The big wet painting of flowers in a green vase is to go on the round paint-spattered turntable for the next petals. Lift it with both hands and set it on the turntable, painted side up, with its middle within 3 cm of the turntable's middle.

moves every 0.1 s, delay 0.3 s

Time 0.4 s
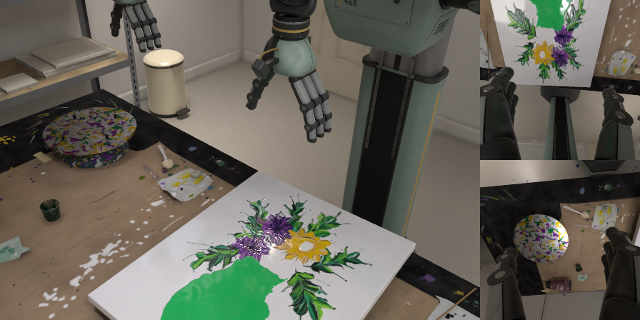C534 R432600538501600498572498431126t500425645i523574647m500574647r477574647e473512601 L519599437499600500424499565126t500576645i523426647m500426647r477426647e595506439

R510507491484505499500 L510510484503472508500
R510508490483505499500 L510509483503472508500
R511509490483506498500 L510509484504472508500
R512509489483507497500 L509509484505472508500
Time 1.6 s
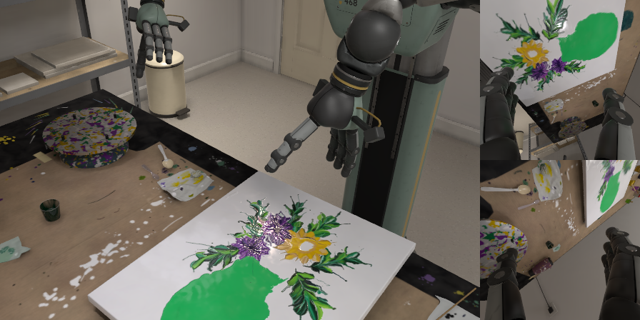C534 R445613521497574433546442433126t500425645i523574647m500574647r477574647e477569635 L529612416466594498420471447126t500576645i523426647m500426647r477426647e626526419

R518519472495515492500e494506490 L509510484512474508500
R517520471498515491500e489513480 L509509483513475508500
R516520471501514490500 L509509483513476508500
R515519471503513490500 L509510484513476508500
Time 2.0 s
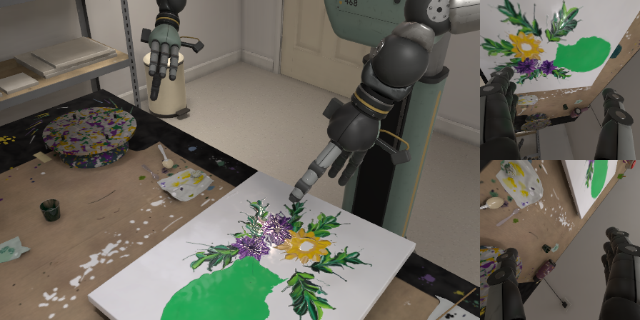C534 R451621510490566425526429434126t500425645i523574647m500574647r477574647e481582635 L533616409456590498451474417126t500576645i523426647m500426647r477426647e636535416

R514518472505513489500 L510510484514476509500
R513517473506513489500 L510509484515476509500e519516502
R512515475508512490500 L509509484516477508500e516514502
R511515476509511489500e486510446 L509509485516478508500e516514503
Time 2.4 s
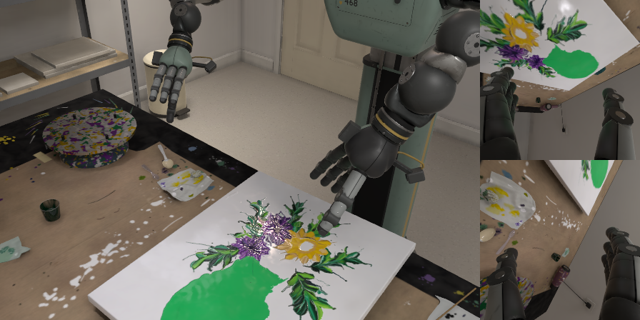C534 R457630497484569430500429430126t500425645i523574647m500574647r477574647e476592623 L536621402447585497488489401126t500576645i523426647m500426647r477426647e646543415

R510515477509510489500e485499449 L509510485517478509500e516514503
R509514478509510489500e487494450 L509510485518478509500
R508513479510510489500e489491451 L509509484518479509500
R508513480510510489500e492490452 L509509484518480508500
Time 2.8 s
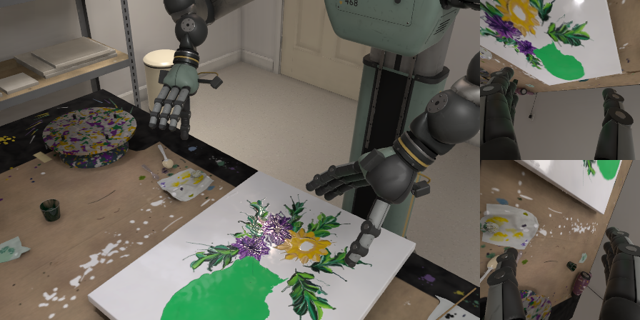C534 R462638486485580441476440424126t500425645i523574647m500574647r477574647e471601601 L539625394438578497522514403126t500576645i523426647m500426647r477426647e654550416

R508512480510509489500e493486455 L509509485519480508500
R508513480510509488500e493480457 L509509485520480509500
R507512481510509488500e495477459 L508509485520481509500
R506512482511510489500e498477459 L508509484521482509500
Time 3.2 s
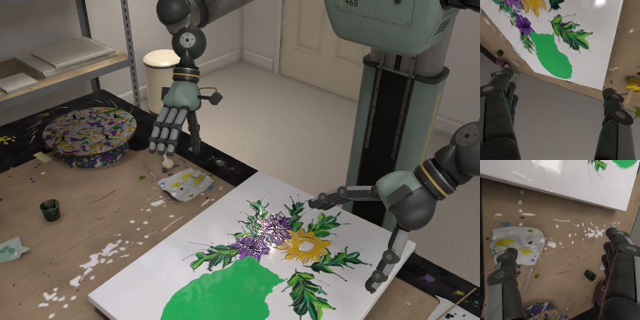C534 R465644478491588454458454422126t500425645i523574647m500574647r477574647e466598581 L542629388430572497544540420126t500576645i523426647m500426647r477426647e661556418

R505511483510509489500e501479459 L508509485521482509500
R505511484509508489500e504483462 L508510485521483508500
R505509486508508491500e506485465 L507508487519486507500
R504507489507507493500e507487469 L506506490516489506500
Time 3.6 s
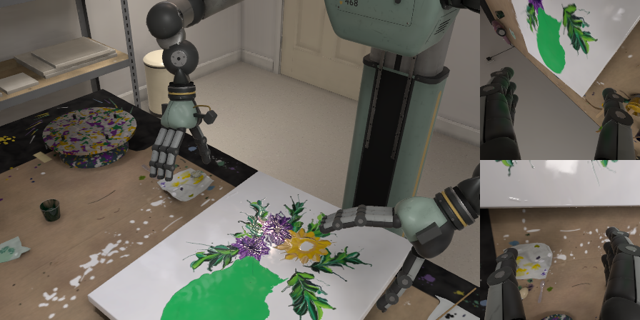C534 R469651468503596471438478424126t500425645i523574647m500574647r477574647e464589563 L546634380422562497557570456126t500576645i523426647m500426647r477426647e664560420

R503505493505505494500e505487477 L505504494512491505500
R501503496503503496500e504491485 L503501496507494504500
R500501499e502495491 L501500499504498502500
Re501499496
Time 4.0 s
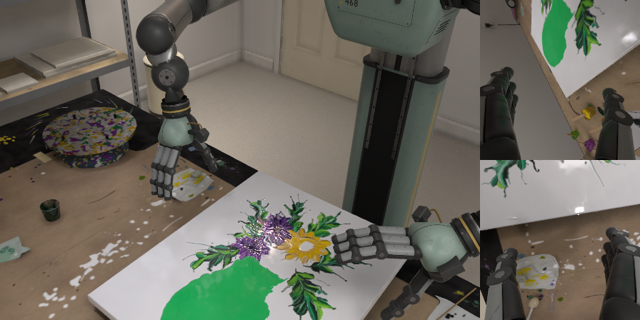C534 R471655462513597482429496430126t500425645i523574647m500574647r477574647e466582549 L548637374417555497555583489126t500576645i523426647m500426647r477426647e665564420

hold
hold
hold
hold
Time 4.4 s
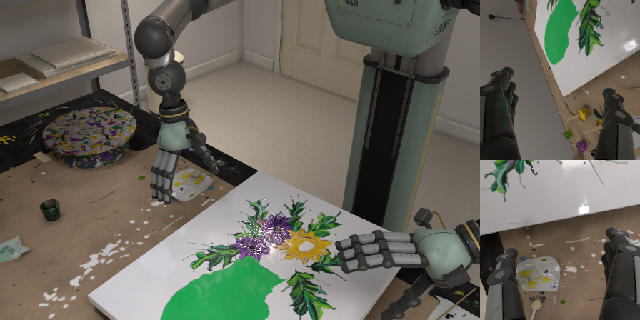C534 R471655462515597483427499431126t500425645i523574647m500574647r477574647e467579545 L549638373415553497553585496126t500576645i523426647m500426647r477426647e666566420

hold
R500499502 L500498503
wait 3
R501504502 L499503502
R501510501e501499497 L498509502
R501520501e501498495 L496519503
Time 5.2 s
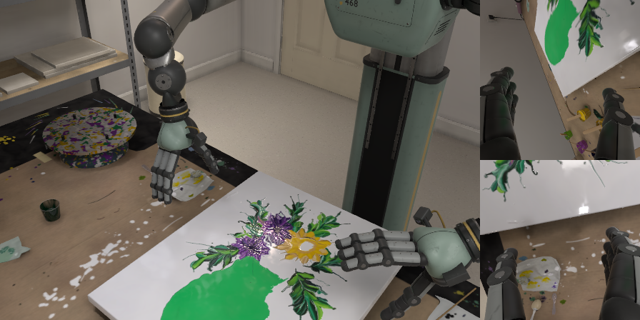C534 R471655462515597483427499431126t500425645i523574647m500574647r477574647e467579546 L549638373415553497553585495126t500576645i523426647m500426647r477426647e666566420

R501527499e503501494 L494526504
R502530499e505506493 L493529505
R504527498 L492526506499499500500
R508519495 L490518509
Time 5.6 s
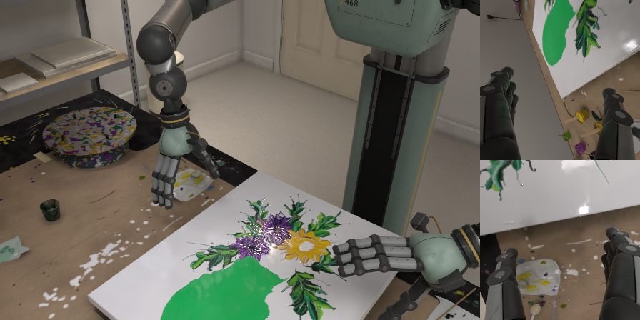C534 R471659462515597483427499431126t500425645i523574647m500574647r477574647e467579545 L548641373415553497553585495126t500576645i523426647m500426647r477426647e664567420

R512510492 L488509512
R512503491 L488502511
R510501493500501499500 L490499510
R508499495 L493498507
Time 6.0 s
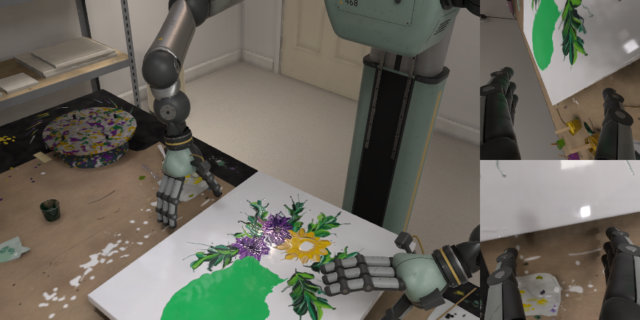C534 R473671460515597483427499431126t500425645i523574647m500574647r477574647e469582542 L545653375415553496553584495126t500576645i523426647m500426647r477426647e659572419

R508499496 L494498507
R507499496 Lt500496502
Lt500494503
L496500506t500493503
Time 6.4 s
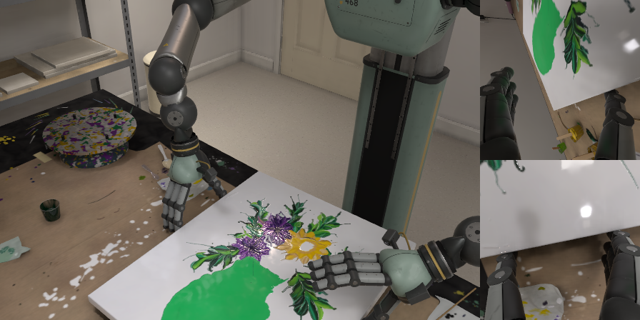C534 R476673457515597483426500433126t500425645i523575646m500574647r477574647e471584540 L541654378416554495554584494126t500579643i523426647m500426647r477426647e657573418

Ri500498501 Lt500492504
R506498496 Lt500491504
R506496496t500499499 L496497506t500490504
R506494496 L496494506t500489504
R506488496t500498499i500497501 L496488506t500488505
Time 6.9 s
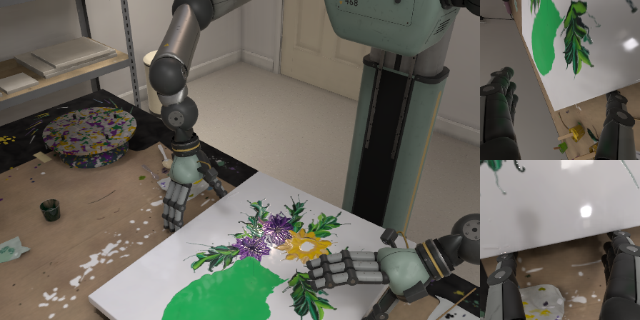C534 R477673457515597483426499433126t500425645i523575646m500574647r477574647e471584540 L540654379416554495555583493126t500580643i523426647m500426647r477426647e657573418

R505481497499498500500 L495481506t500487506
R504475498 L495474507t500485506
R505472499 L495471507t500483507
R505472498e497483495 L494471506t500482507
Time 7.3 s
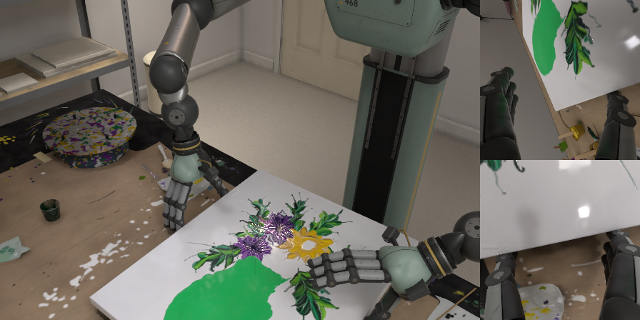C534 R477671456515598484426500433126t500424645i523574647m500574647r477574647e471583540 L541652378417555495555583494126t500581642i523426647m500426647r477426647e658572418

R505475497e497480495 L494475505t500482507
R505480497i500500501e498482495 L495480505t500481507
R505486497t500500501e499486497 L495485506t500481507
Lt500481507
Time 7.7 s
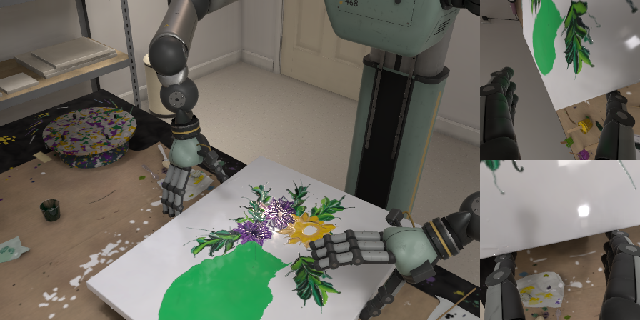C534 R477661457514598484426500433126t500424644i523573647m500574647r477574647e469578540 L541642379417555495555583494126t500580643i523426647m500426647r477426647e661568419

R505494497i500499500
Ri500500499 Lt500481506
Lt500481506
R505495497t500501500 L493495507
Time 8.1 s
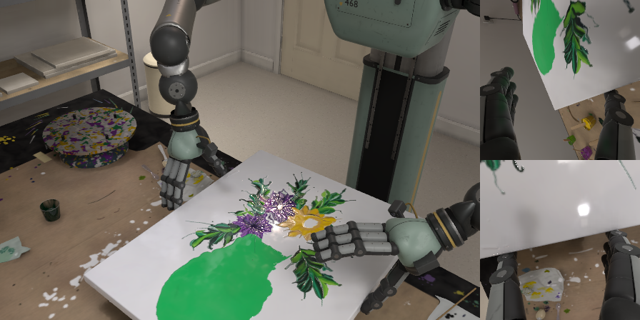C534 R477658457514598484426500433126t500424645i523574648m500574647r477574647e468573540 L541639378417555495555583494126t500578644i523426647m500426647r477426647e663567419

R503494498t500500499 L489493508
R499491499t500500499e500491497 L483490510
R491487501498498499500e498483500 L474487512503501504500
R483484504498499499500t500499499e496478503 L466483514503501505500
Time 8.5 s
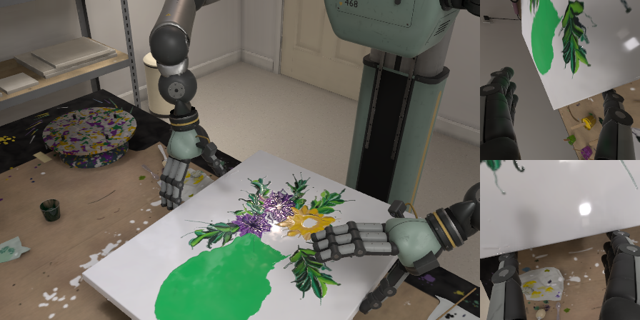C534 R476657457514598484426500433126t500425646i523574646m500574647r477574647e468572540 L541639378417555495556583493126t500575645i523426647m500426647r477426647e662567419

R473482509498500500500t500499499i500498501e494480507 L455480517502501506500
R466481513499500500500 L447480520502501506500
R463483515499500500500e495485509 L444482522503502507500e461504492
R463487517498500500500e496484509 L444486523504502507500t500482506e458507492
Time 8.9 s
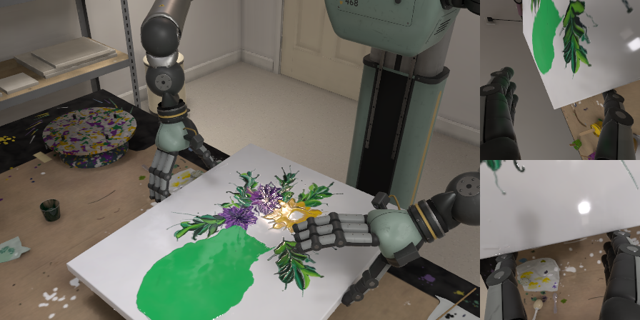C534 R469654460514598484424500435126t500425645i523575646m500574647r477574647e466566542 L532634380416554495554584493126t500576645i523426647m500426647r477426647e658566417

R463490518498500500500t500499500e496489509 L444490525503501507500e458508495
R465493519498500500500i500498501e496495507 L446493527503501507500
R467496521499500500500e497498505 L447493528503502507500
R468495521499500500500t500499500e498498504 L449494529503502507500
